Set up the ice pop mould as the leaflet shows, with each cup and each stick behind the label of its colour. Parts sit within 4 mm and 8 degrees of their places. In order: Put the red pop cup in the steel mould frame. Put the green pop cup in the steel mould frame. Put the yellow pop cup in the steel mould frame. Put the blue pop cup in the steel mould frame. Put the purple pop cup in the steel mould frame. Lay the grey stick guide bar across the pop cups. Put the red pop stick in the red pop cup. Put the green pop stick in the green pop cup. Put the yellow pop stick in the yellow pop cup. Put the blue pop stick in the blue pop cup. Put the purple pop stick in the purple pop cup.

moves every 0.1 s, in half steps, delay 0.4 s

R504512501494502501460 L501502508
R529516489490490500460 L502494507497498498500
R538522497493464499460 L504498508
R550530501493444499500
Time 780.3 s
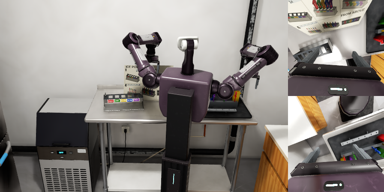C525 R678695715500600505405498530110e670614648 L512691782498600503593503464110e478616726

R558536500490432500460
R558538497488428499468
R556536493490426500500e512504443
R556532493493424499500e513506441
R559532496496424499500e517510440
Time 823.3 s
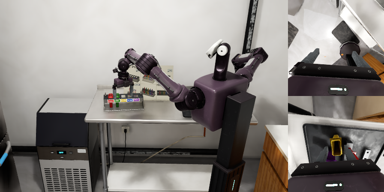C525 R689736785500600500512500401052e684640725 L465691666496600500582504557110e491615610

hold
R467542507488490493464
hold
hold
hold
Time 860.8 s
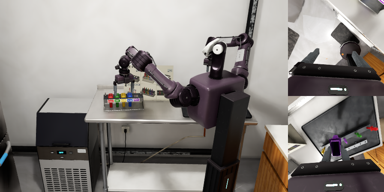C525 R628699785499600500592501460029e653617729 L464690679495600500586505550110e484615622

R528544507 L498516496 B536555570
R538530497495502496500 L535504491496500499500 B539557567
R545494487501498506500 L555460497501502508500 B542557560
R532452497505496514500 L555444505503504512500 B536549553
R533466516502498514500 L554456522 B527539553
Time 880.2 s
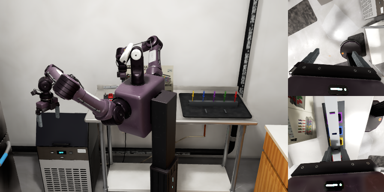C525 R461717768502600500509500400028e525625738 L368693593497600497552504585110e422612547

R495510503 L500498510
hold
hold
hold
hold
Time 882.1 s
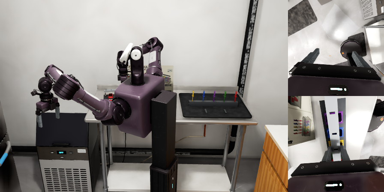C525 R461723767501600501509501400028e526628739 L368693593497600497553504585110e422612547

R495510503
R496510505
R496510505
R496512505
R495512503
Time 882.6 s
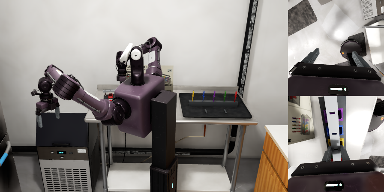C525 R459724767501600501509501400028e524629740 L368693593497600497553504585110e422612547

R495510503
R496510505
hold
hold
hold
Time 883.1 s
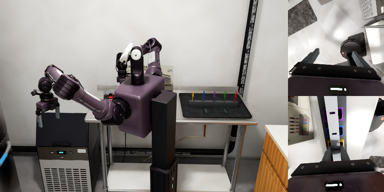C525 R459727767501600501509501400028e523630740 L368693593497600497553504585110e422612547

R495506503
R495512503
R498514503
R498514503499500502518
hold
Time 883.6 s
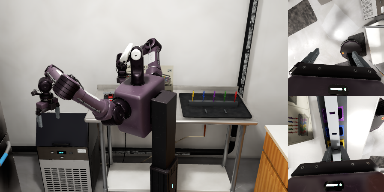C525 R459728767501600501509501400028e523630741 L368693593497600497553504585110e422612547

hold
R495502503
hold
hold
hold
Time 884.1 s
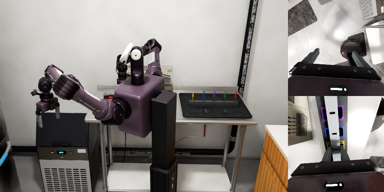C525 R459731767500600501509501400033e523632741 L368693593497600497553504585110e422612547

hold
R496478505499498502500
R496452505497490500484
R501434506497468500500
R507432508497444500500
R524446518498430499500e497444462
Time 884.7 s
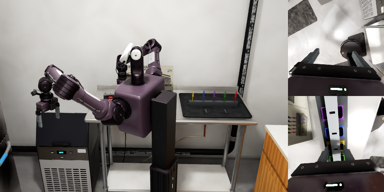C525 R459730767500600501509501400046e523632741 L368693593497600497553504585110e422612547

R539466531498426499500e507458468
R555486543497426500500e515460468
R564498548497426500500e514456465
R566502549499426502500e514456463
R566502546499424502500
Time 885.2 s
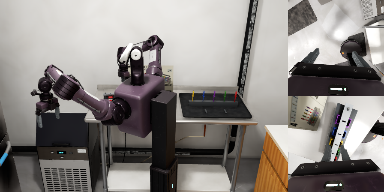C525 R463714769501600500552500414030e526624737 L368693593497600497552504585110e422612547

R563502546499424502500e520464468
R561502548497426500500e521468470
R563506549497426500500e514462465
R560506550498426503500e511456460
R553502552498432503500e516462464
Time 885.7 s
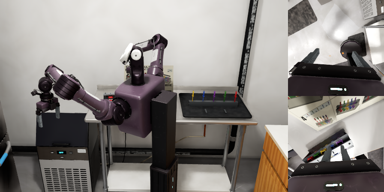C525 R483713780500600500595500470030e533621733 L368693593497600497552504585110e422613547

R546498551500440503500e516462464
R534498544502454501500
R520496536502472501500
R505496529503488502500
hold
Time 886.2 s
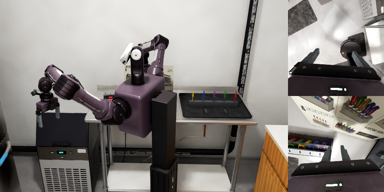C525 R502713792500600500593500536030e535622734 L368693593497600497552504585110e422612547

hold
R492494519500502503500
hold
B499498497
B494492488
B487483475
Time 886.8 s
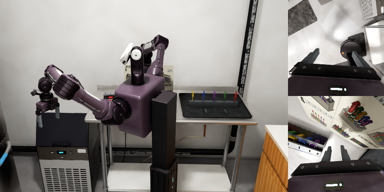C525 R507713795500600501584499554030e535623734 L368693593497600497552504585110e422613547

B480474462
B473467451
R500496533 B468461442
R495490532 L505494514 B464456435
B461453429
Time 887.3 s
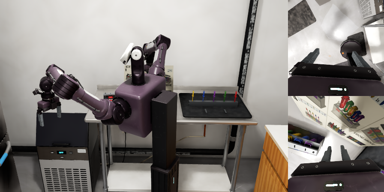C525 R517712796501600501586499551030e543623735 L370694599498600497556504583110e423612552

L496502505503496500500 B459451424
R483494512 L489506501 B460450422
R467502507 L473514502500500497500 B462451424
R453510501495498496500 B465455427
R454502500495496496500 L456522504498500499500 B469463437
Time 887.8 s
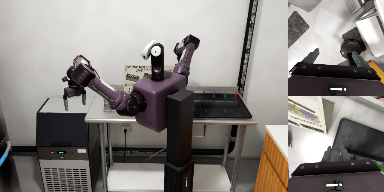C525 R586713799500600500595500530030e595623732 L400692639496600497573505569110e438612581

L459512501 B474470446
R465488513 B479475458
L458512518 B483481471
R488514519492498491500 L470514522 B489488484
R506540499484498488500 L480524510494496495500
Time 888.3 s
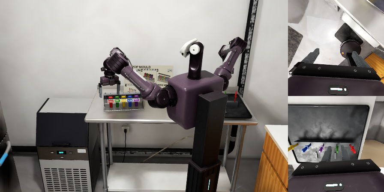C525 R667715779498600500600502503030e652621715 L446691676495600499589505546110e460615615

R518552486481500488500 L482526501492494494500
R521550483481500488500 L485536496489494491500
R521546483 L492540494488494493500
R521542486485498490500 L497534495489494494500
R520542488485498490500 L492528497
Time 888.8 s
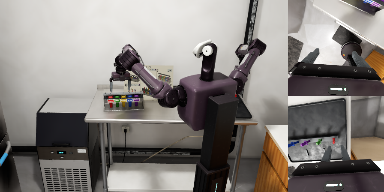C525 R688709770497600505600503494030e669619705 L459689689493600503593506536110e471615627

hold
R512536491
R512536491486500489500 L486526499492494494500
R513536490
R508536493488500493500 L490522500492498497500
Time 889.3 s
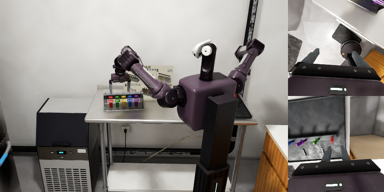C525 R689712768499600501600501494030e669620707 L458692688495600500593505537110e471615628

R501554493
R495574491486498492500e523484457
R489586491
R488584493485498490500
R495578491
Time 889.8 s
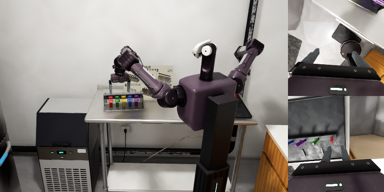C525 R688713769500600501600501494030e669620707 L458692688495600500593504537110e471616628

R501566488
R505552487
hold
R507542488
hold
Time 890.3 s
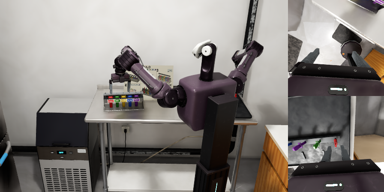C525 R684723769500600500600500494030e669625710 L458692688495600500593505536110e471615628

R507548488
R505562487486496492500
R504574485486494492500
R503576487
R499574489
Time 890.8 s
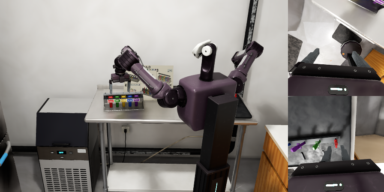C525 R683725769500600500600500494030e669625711 L458692688495600500593505537110e471616628

R499572489
R497566488
hold
R496546489487494495500
R497544490487494495470
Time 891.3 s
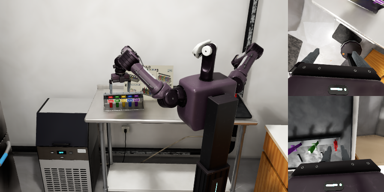C525 R683732769500600500600500494030e671629712 L458692688495600500593505537110e471616628

hold
hold
hold
hold
hold
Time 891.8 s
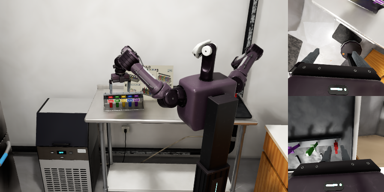C525 R683735769500600500600500495030e671630713 L458692688495600500593505537110e471616628

hold
hold
hold
hold
R498544486
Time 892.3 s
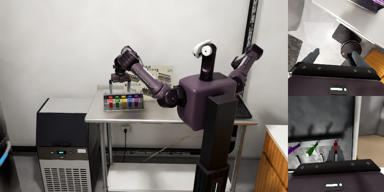C525 R683735769500600500600500495006e671630713 L458692688495600500593505537110e471616628

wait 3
R501520488
R504494488486498492500
R506474489486500492500
R510464487486506492500 L487522497
R517448488487526490500
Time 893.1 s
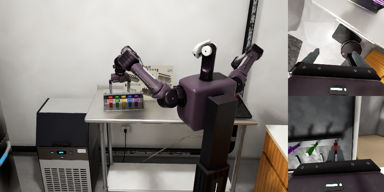C525 R683735768500600500600500495006e671630713 L458692688495600500593505537110e471616628

R512434491487546490500
R492436491486558489500e515450425
R471446492486562489500e517458430
R452478493486554489500
R443516491483544489500
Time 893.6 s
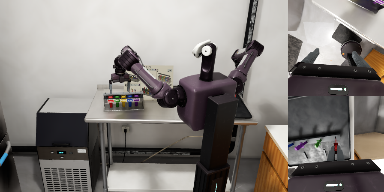C525 R683720768500600500599500489006e669622708 L458692688495600500593505537110e471616628

R455540490483532489500
R475548490483520489500
R496554489
hold
hold
